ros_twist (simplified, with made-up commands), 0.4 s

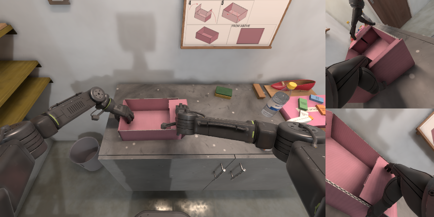R 520 -58 883, 12 0 -99, 99 -2 12, 81, tips 14 -30 90, 17 110 90, 3 109 91, -11 111 87, -26 105 70. L 541 204 836, 0 0 -100, -6 100 0, 19, tips 13 -25 103, 17 -54 104, 3 -60 104, -10 -62 102, -23 -58 92. Base. Head 2 51. Camera 122 4 1468, 63 2 -78, 3 -100 0

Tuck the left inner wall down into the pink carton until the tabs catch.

right_twist: {linear: {x: 0.000, y: 0.000, z: 0.000}, angular: {x: 0.00, y: 0.00, z: 0.00}}
right_gripper: {position: 0.081}
right_thumb: {thumb_x: 0.000, thumb_y: 0.000, thumb_z: 0.000}
right_index: {index_x: 0.000, index_y: 0.000, index_z: 0.000}
right_middle: {middle_x: 0.000, middle_y: 0.003, middle_z: 0.000}
right_ring: {ring_x: 0.000, ring_y: 0.000, ring_z: 0.000}
right_little: {little_x: 0.000, little_y: 0.000, little_z: 0.000}
left_twist: {linear: {x: 0.001, y: 0.003, z: -0.002}, angular: {x: 0.06, y: 0.01, z: 0.00}}
left_gripper: {position: 0.000}
left_thumb: {thumb_x: 0.004, thumb_y: -0.033, thumb_z: -0.011}
left_index: {index_x: 0.000, index_y: 0.019, index_z: -0.003}
left_middle: {middle_x: 0.000, middle_y: 0.009, middle_z: -0.003}
left_ring: {ring_x: 0.000, ring_y: 0.006, ring_z: -0.003}
left_little: {little_x: 0.000, little_y: 0.000, little_z: 0.000}
cmd_vel: {linear: {x: 0.000, y: 0.000}, angular: {z: 0.000}}
head: {pan: 0.00, tilt: 0.00}
